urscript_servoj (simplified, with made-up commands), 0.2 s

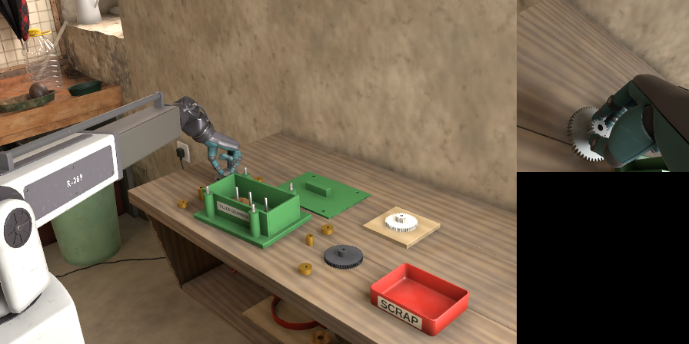R joints -21 82 283 -30 -58 56, 864 238 54, 0 0 -100, 91 -41 0, 13, tips 15 34 121, 24 62 123, 6 61 123, -8 29 64, -17 31 56. Torso joints 659. Base. Camera -257 -791 743, 70 57 -42, 60 -79 -7
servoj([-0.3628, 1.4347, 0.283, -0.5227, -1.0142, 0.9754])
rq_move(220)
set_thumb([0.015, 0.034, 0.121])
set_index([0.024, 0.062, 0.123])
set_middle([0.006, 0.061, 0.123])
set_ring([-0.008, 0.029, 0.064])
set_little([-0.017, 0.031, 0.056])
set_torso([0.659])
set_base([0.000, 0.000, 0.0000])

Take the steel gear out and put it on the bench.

servoj([-0.3632, 1.4020, 0.286, -0.5333, -0.9829, 0.9968])
rq_move(255)
set_thumb([0.017, 0.055, 0.112])
set_index([0.022, 0.050, 0.120])
set_middle([0.005, 0.050, 0.117])
set_ring([-0.008, 0.029, 0.063])
set_little([-0.017, 0.031, 0.057])
